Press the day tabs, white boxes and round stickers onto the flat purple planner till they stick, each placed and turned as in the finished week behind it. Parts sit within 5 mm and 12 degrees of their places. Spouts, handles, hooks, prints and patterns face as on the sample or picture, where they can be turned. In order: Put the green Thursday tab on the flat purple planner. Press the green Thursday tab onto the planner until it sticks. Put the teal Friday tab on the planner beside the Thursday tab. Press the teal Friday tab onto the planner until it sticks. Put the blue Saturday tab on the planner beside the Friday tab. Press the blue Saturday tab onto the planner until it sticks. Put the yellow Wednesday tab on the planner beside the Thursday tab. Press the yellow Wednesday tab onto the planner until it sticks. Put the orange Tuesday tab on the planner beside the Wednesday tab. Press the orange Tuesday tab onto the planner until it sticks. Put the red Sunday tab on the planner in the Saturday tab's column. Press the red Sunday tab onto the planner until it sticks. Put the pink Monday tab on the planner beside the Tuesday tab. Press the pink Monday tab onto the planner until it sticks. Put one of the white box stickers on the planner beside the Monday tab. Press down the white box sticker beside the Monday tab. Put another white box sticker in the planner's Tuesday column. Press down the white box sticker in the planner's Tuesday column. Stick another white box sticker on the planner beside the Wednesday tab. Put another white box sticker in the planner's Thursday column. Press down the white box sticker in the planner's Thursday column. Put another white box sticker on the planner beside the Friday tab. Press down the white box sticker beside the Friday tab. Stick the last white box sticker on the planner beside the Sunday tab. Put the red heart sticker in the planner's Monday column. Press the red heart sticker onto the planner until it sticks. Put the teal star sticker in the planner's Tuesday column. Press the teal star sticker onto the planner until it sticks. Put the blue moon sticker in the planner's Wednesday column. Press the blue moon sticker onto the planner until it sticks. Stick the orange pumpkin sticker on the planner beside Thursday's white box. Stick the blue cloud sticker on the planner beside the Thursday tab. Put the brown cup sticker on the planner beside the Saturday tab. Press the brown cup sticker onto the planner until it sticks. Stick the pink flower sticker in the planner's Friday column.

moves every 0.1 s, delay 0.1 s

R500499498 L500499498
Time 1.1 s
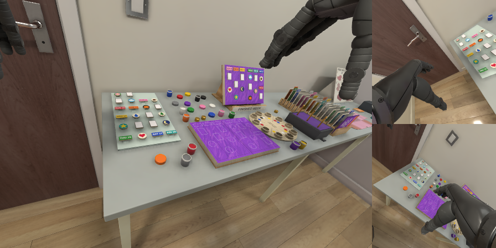C534 R544512308500600500449500586096t515488623i521606624m504606625r487607622l472604602e616506259 L434529313500600500551500414096t515512623i521394624m504394625r487393622l472396602e408514231 E468517

R500497498 L500497498
R500493497e501494499 L501492497e501500503
R501487496501500500500e502487498 L501485497501500500500e502497504
R501481495e504480496 L501480496e504492503
R501478496e504475496 L500477496501500501500e505487501
R500474498e503470495 L500474497e508484501
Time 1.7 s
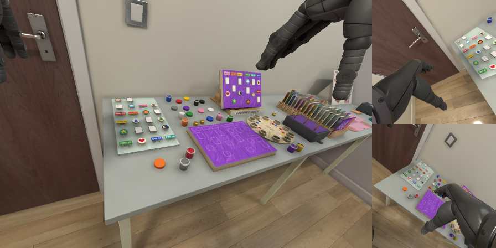C533 R542513311500600501448499586096t515488623i521606624m504606625r487607622l472604602e615506262 L432530315500600501552501414096t515512623i521394624m504394625r487393622l472396602e407518235 E468517

R500471499501500500500e502467494 L500470499e510481501
R500471498e501467494 L500471499e511480500
R500474498e502469495 L500474499e509480498
R499476499e502470495 L499477499e508480497
R499477499500500501500e502471496 L499478499e507481497
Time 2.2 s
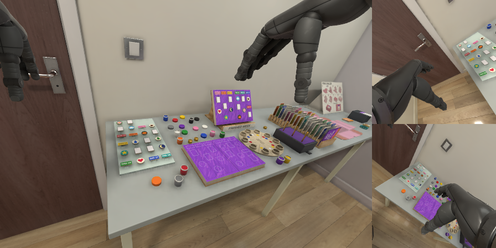C528 R535517321500600501447499585096t515488623i521606624m504606625r487607622l472604602e609507270 L426533324499600501552501415096t515512623i521394624m504394625r487393622l472396602e406524243 E468517

R499476499e502471495 L499477499e508480497
R500475499e502471496 L500476499e508480498
R500475499e501470496 L500475499e509479498
R499475499e501471496 L500475499e509479498
R499477499e500472497 L499477499e508479497
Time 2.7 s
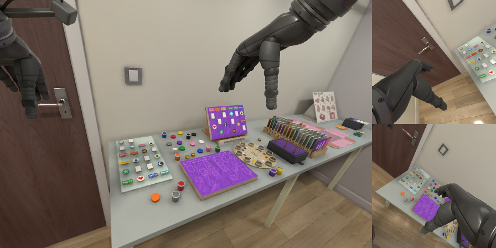C525 R529521330499600501446499584096t515488623i521606624m504606625r487607622l472604602e604508277 L419537333499600501553501415096t515512623i521394624m504394625r487393622l472396602e405529250 E468517

R499478499e501474497 L499479499e507481497
R499478499e500474497 L499478499e507481498
R499478499e500474497 L499478499e507481499
R499477499500500500500e500474498 L499478499e508481499
R499478499e500475499 L499479499e507481499
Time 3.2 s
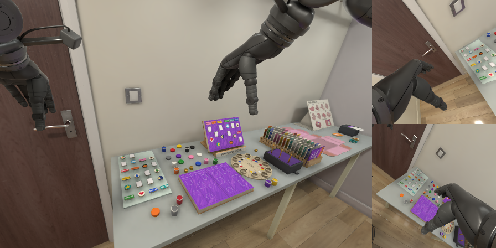C522 R524523338499600501446499584096t515488623i521606624m504606625r487607622l472604602e600508283 L414540340499600501553501415096t515512623i521394624m504394625r487393622l472396602e404533256 E468517

R499478499e500475498 L499479499e507481499
R499479499e500476498 L499479499e507481499
R499478499e500476499 L499479499500500499500e507481500
R499478499500500499500e500476500 L499478499e507481500
R499478499e500476500 L499479499e507482501
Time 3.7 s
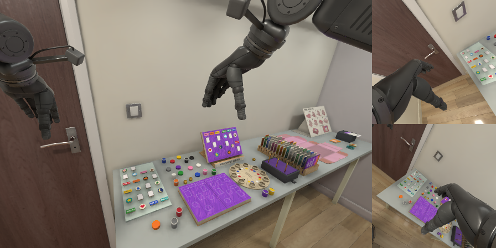C520 R520525344499600501446499584096t515488623i521606624m504606625r487607622l472604602e596508288 L411542345500600501554500416096t515512623i521394624m504394625r487393622l472396602e404536261 E468517

R499478500e500476499 L499479500e507482501
R499478500e500477499 L499480500e507482502
R499479500e500478500 L499479499e507483502
R499482499e501480501 L499483499e505486502
R499485499e503482502 L499487499500500500500e503489502
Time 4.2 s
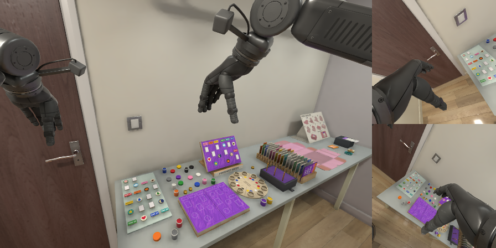C518 R518527348500600501446500584096t515488623i521606624m504606625r487607622l472604602e594509291 L408543349500600500554500416096t515512623i521394624m504394625r487393622l472396602e404540265 E468517

R499491499e502488502 L499492499e503495503
Le502500503
R499499499
L500498499500500500500
R499497498500500500500
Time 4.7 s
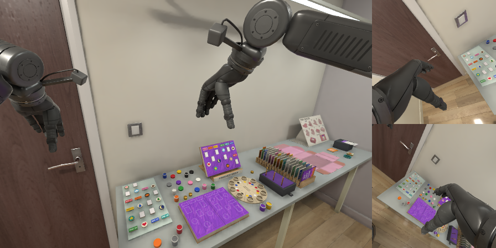C517 R516529349500600500446500584096t515488623i521606624m504606625r487607622l472604602e593510293 L407547351500600500554500416096t515512623i521394624m504394625r487393622l472396602e404544267 E468517

hold
hold
L498499498
L497502498
L495507498500500498500
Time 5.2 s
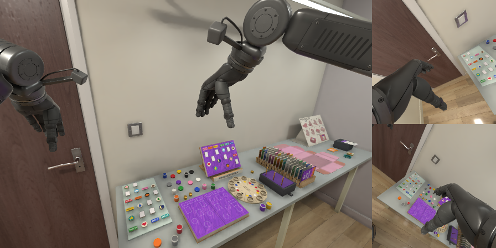C517 R516529349500600500446500584096t515488623i521606624m504606625r487607622l472604602e593510293 L407547351500600500554500416096t515512623i521394624m504394625r487393622l472396602e404544267 E468517

L492513498500499497500
R499499498 L489520497500499496500
L486526496500499495500e487527497
L482532494500499494500e484533496
L480538493500498493500e483536493
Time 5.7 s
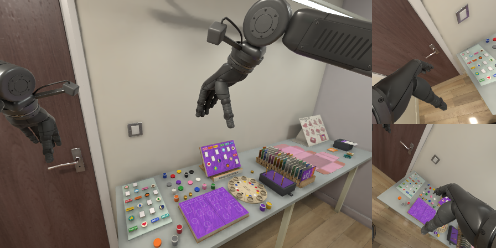C517 R516529349500600500446500584096t515488623i521606624m504606625r487607622l472604602e593510293 L402558350507600500555496416096t515512623i521394624m504394625r487393622l472396602e398554266 E468517

L477542490500497492500e481540488
L475547486501496492500e480545485
L473550482501495492500e480548480
L472552477501494493500e481549476
L471555472500493493500e483551471
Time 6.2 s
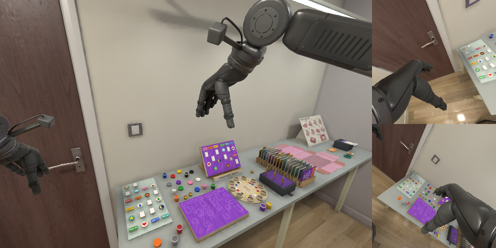C517 R516529349500600500446500584096t515488623i521606624m504606625r487607622l472604602e593510293 L390582343520598502560489421096t515512623i521394624m504394625r487393622l472396602e389577257 E468517

L471555467500492494500e486551466
L470555462500491495500e488550460
L471553456500490496500e490548455
L472553451499490498500e492545451
L474549448499490499500e495540448
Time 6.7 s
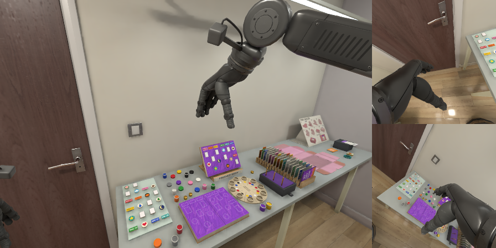C517 R516529349500600500446500584096t515488623i521606624m504606625r487607622l472604602e594510293 L377607326527596506570485430096t515512623i521394624m504394625r487393622l472396602e384597242 E468517

L477543445499490501500e497534446
L480538444498490502500e500528445
L483534443497491504500e501523445
L487527445497492505500e503516446
L490522447497493506500e503511448
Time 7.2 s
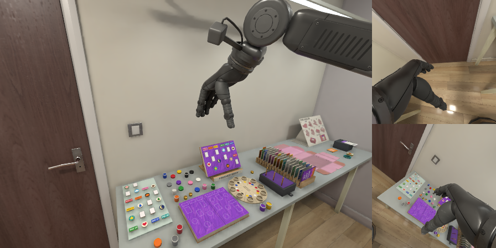C517 R517529349500600500446500584096t515488623i521606624m504606625r487607622l472604602e594510294 L366629297521597508582486444096t515512623i521394624m504394625r487393622l472396602e383615209 E468517

L493516450496495506500e504505452
L496513454496496506500
L498509459496497507500
L500506465496498507500
L501503470497499506500
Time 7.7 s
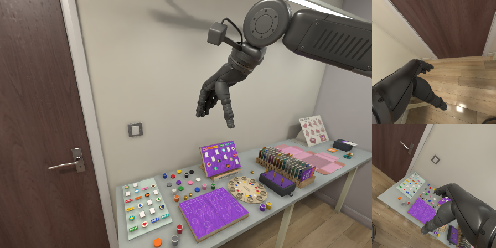C517 R516529349500600500446500584096t515488623i521606624m504606625r487607622l472604602e594510294 L363635274509599503587494451096t515512623i521394624m504394625r487393622l472396602e385615187 E468517

L502501475497500505500
L502500479497500504500
L502500484497500503500
L502500489498500503500
L502500493
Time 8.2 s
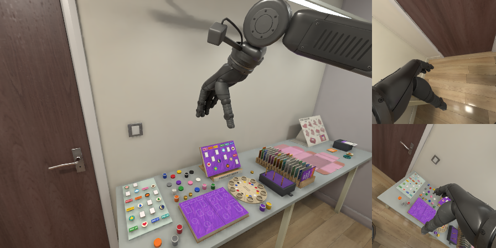C517 R516529349500600500446500584096t515488623i521606624m504606625r487607622l472604602e594510294 L364636264502600499587498451096t515512623i521394624m504394625r487393622l472396602e385612177 E468517

L501499497
hold
hold
hold
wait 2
B504496494
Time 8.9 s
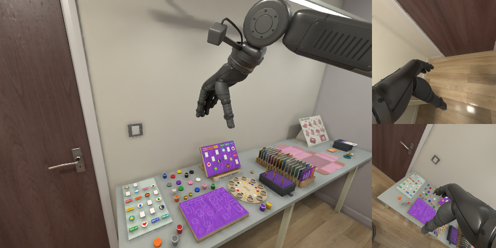C517 R516529349500600500446500584096t515488623i521606624m504606625r487607622l472604602e594510294 L364635263502600499587498451096t515512623i521394624m504394625r487393622l472396602e385611176 E468517

B510490482
B517482468
B523475456
B529467446
B534461437
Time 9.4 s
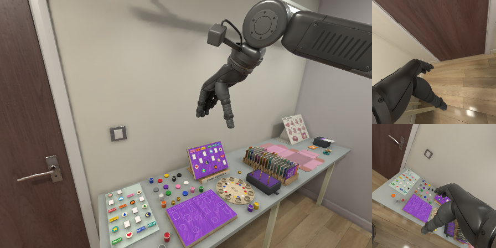C517 R517529350500600501446500584096t515488623i521606624m504606625r487607622l472604602e594511296 L365636264502600499587498451096t515512623i521394624m504394625r487393622l472396602e386612178 E468517

B537457430
B539455425
B541452421
B541452420
B540453421
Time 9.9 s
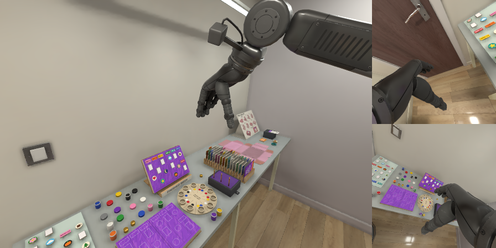C517 R517529349500600501446500584096t515488623i521606624m504606625r487607622l472604602e594510294 L365636263502600499587498451096t515512623i521394624m504394625r487393622l472396602e386611177 E468517

B537456427
B535460433
B531465442
B525472451
B519478463
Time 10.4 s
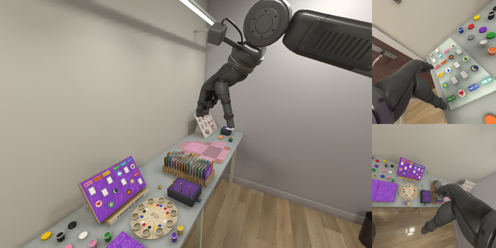C518 R516529349500600500446500584096t515488623i521606624m504606625r487607622l472604602e593510293 L364635263502600499587498451096t515512623i521394624m504394625r487393622l472396602e385611175 E468517

B513486475
B507493489
hold
hold
hold
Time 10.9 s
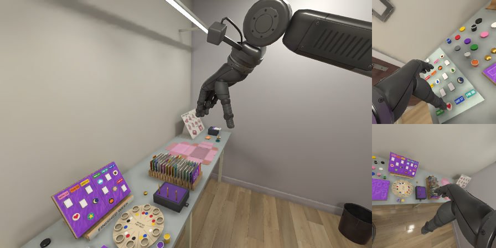C517 R516529349500600500446500584096t515488623i521606624m504606625r487607622l472604602e593510294 L364636263502600499587498451096t515512623i521394624m504394625r487393622l472396602e385611176 E468517

hold
hold
hold
E513507
E539522
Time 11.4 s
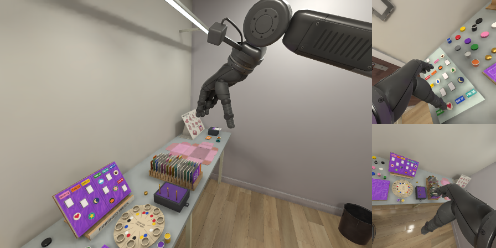C518 R517529349500600500447500585096t515488623i521606624m504606625r487607622l472604602e594510293 L365635264502600499587498450096t515512623i521394624m504394625r487393622l472396602e385611177 E468517

E574541
E607558
E629570
E637575
E629570
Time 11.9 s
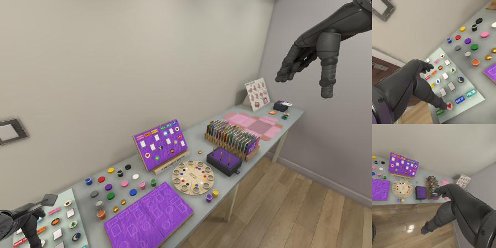C534 R575523324500600500496500600096t515488623i521606624m504606625r487607622l472604602e613504237 L400629327501600499550498413096t515512623i521394624m504394625r487393622l472396602e374605241 E498534

E606558
E570538
hold
hold
hold
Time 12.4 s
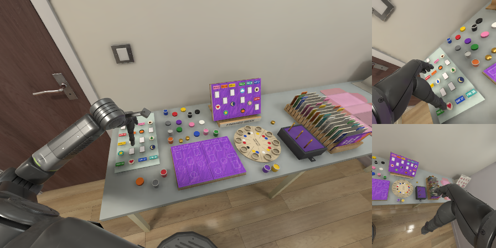C546 R604519290500600500534500594096t515488623i521606624m504606625r487607622l472604602e608500195 L443625358500600498514498401096t515512623i521394624m504394625r487393622l472396602e387601288 E520545

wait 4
Lm500503500
Li498500500m500520498r500513502l500503502
Li496500500m500547483r500546492l502524507
Li495500500m502557459r502562468l506556494
Lm502541454r503552450l507562465
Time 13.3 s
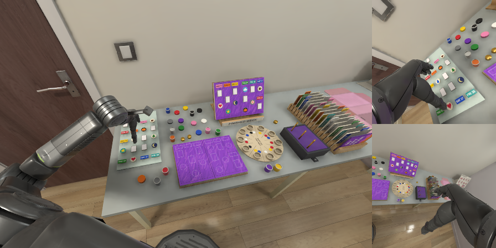C546 R605519290500600500534500594096t515488623i521606624m504606625r487607622l472604602e607500195 L444625358500600498514498401086t515512623i518395624m504428617r487423621l473409608e387601288 E520546

Li498500500m502517466r502523453l505539452
Lr501505474l501511465
Lm500501495l500498486
Lt500499500i499501500r500500497l501500495
L498501499t500494501i499507501m500500499l501500497
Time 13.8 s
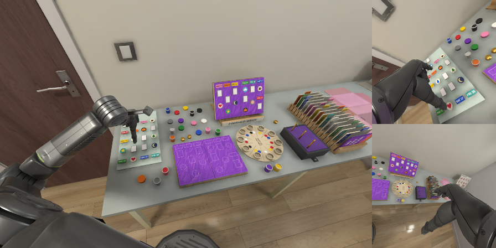C546 R605519290500600500534500594096t515488623i521606624m504606625r487607622l472604602e607500195 L444625358500600498514498401071t515512623i516395624m506457575r490460568l478461562e387601288 E520546

L496503497500499500500t500488501i500511501
L492505493t500486500i500514499
L488508489500499500500t500487496i500514492
L484509487500499500500t500488489i500514485
L484510486t500487484i501511485
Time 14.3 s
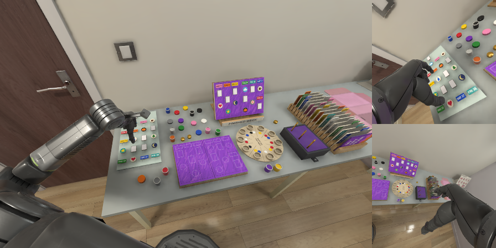C546 R605519290500600500534500594096t515488623i521606624m504606625r487607622l472604602e607500195 L440628355500600498515498401044t516495622i515414621m506456574r490460566l479461560e383600282 E520546

L484510487500499500500t500490486i501510490
L484510487t501489492i502510496
L484511487500499501500t501490497i501509499
L484511487500499501500t502489499i501505500
L485511487500498500500t501491499i500505500
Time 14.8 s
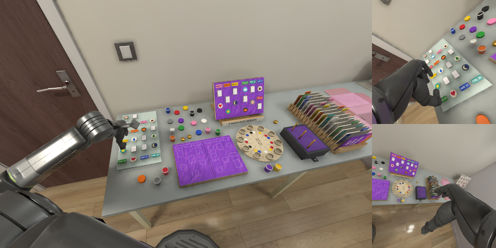C546 R605519290500600500534500594096t515488623i521606624m504606625r487607622l472604602e608500195 L432633349500600499516499401021t516479607i517429608m506456574r490460566l479461560e379598272 E520546

L485512487t500500499i500501500
L486514488499499500500t499501498i501507497m500500498r500499498l500500498
L487516490t500503500i501503500m501500500r500499500l500500499
L490518492500499500500t500498500i500502500m500500501
L493520494500498500500t501497501m500500501r500500501l500500501
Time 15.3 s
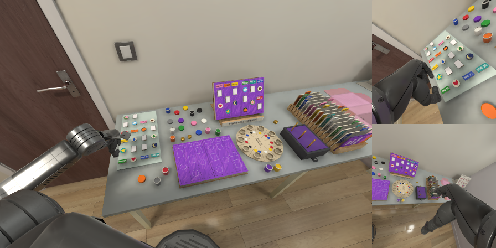C546 R605519290500600500534500594096t515488623i521606624m504606625r487607622l472604602e608500195 L424640342501600498518498402013t517474606i518436607m506457573r490460566l479461559e378600257 E520546

L496519497t500498500i500502499e502504491
L499517499t501492497i502509496m500500497r500500497l500500498
L501512500500499501500t500499500i500500501m500499500r500501500l501500500
L500507501m500500501r500500501
L500504501i499495502r500500501
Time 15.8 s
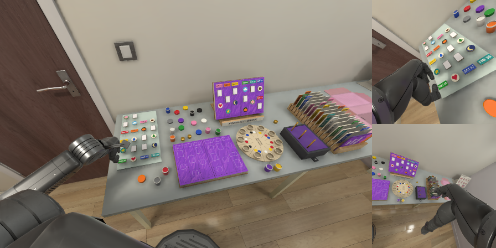C546 R605519290500600500534500594096t515488623i521606624m504606625r487607622l472604602e608500195 L423648340500600498521498402006t518469605i518439606m506456573r490460565l479461559e379602255 E520546

Ll500500501
hold
hold
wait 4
L501503501
L500507501
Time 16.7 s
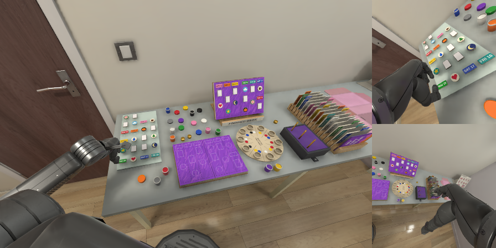C546 R605519290500600500534500594096t515488623i521606624m504606625r487607622l472604602e607500195 L423649340500600498521498402009t517471606i518436607m506457574r490460566l479461560e379603254 E520546

L500515501
L500521501
L500523501
L500520501
L500514500
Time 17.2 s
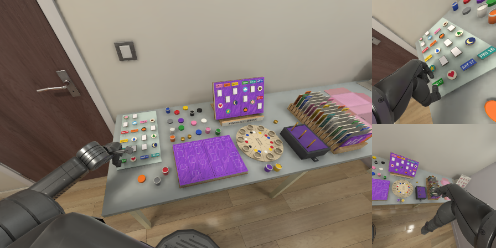C546 R605519290500600500534500594096t515488623i521606624m504606625r487607622l472604602e607500195 L422659340500600498521498402009t517471606i518436607m506457574r490460566l479461560e382606253 E520546

L500509500
L501505501
L501503501
hold
hold
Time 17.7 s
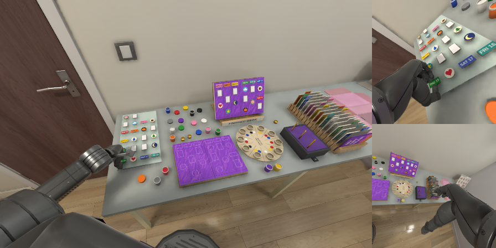C546 R605519290500600500534500594096t515488623i521606624m504606625r487607622l472604602e607500195 L422662340500600498521498402009t517471606i518436607m506457574r490460566l479461560e383607252 E520546

hold
L500500500t500495500i500505500
L499501500
hold
L500500501i500500501
Lt500500499i500502499m500500499l500500499
Lm500500497r500500497l500500497
Lt501499499i501504499
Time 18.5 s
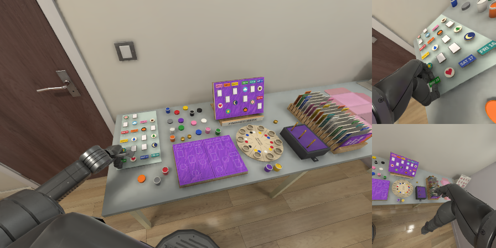C546 R605519290500600500534500594096t515488623i521606624m504606625r487607622l472604602e607500195 L422662340500600498521498402004t517468606i518439608m506457573r490460565l478461559e383607252 E520546

Lm500500497r500500497
Li500503499m500500497r500499498l501499498
Lr500499498
Lt500499499m500500498
Ll500500499
hold
L500498501
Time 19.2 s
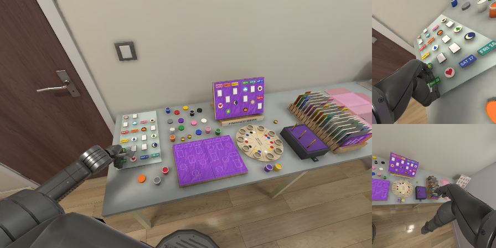C546 R605519290500600500534500594096t515488623i521606624m504606625r487607622l472604602e607500195 L422662340500600498521498402004t518468606i518440608m506457569r490459561l479460555e383607252 E520546

L500496501
L500492501
L501489500
L501487500e496493503
L501491501
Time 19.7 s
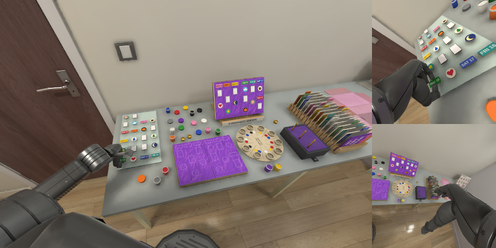C546 R605519290500600500534500594096t515488623i521606624m504606625r487607622l472604602e607500195 L422659340500600498521498402004t518468606i518440608m506457569r490459561l479460555e382606252 E520546

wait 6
L500499501
hold
hold
L501500501
hold
L501499501
L503495501
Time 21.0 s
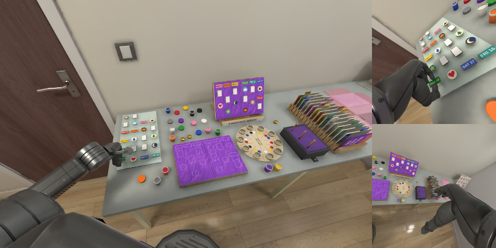C546 R605519290500600500534500594096t515488623i521606624m504606625r487607622l472604602e608500195 L422657341500600498521498402004t518468606i518440608m506457569r490459561l479460555e381605253 E520546

L507490503
L520489506
L533492510
L546496513
L553498515
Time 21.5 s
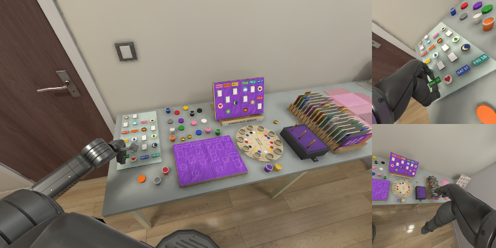C546 R605519290500600500534499594096t515488623i521606624m504606625r487607622l472604602e608500195 L431654343500600498521498402004t518468606i518440608m506457569r490459561l479460555e386611262 E520546

L557499516
L556499516
L556500515
L557500515
L557500515
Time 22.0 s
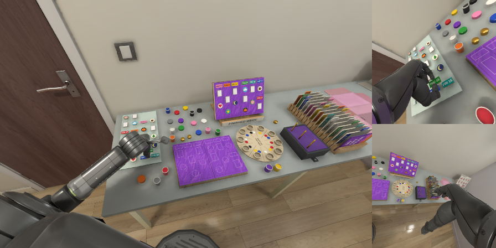C546 R605519290500600500534500594096t515488623i521606624m504606625r487607622l472604602e607500195 L456654350500600498521498402004t518468606i518440608m506457569r490459561l479460555e403622276 E520546

L556500516e549512529
L556500516
L556499516
L556499515
L555500515
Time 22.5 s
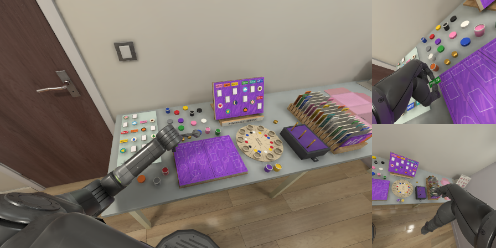C546 R604519289500600500534500594096t515488623i521606624m504606625r487607622l472604602e607500195 L484654357500600498521498402004t518468606i518440608m506457569r490459561l479460555e428629290 E520546

L555500515
L555500515
L553500514e546488516
L549502513e542486514
L540506511
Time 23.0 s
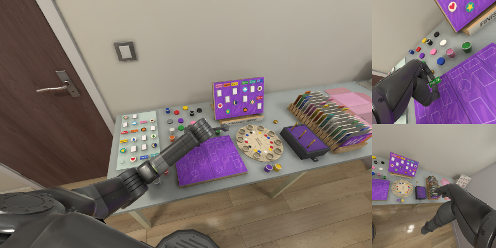C546 R604519289500600500534500594096t515488623i521606624m504606625r487607622l472604602e607500195 L512654365499600498521498402004t518468606i518440608m506457569r490459561l479460555e453626299 E520546

L530510508
L515511505
L505510502
L500507500
L499504499
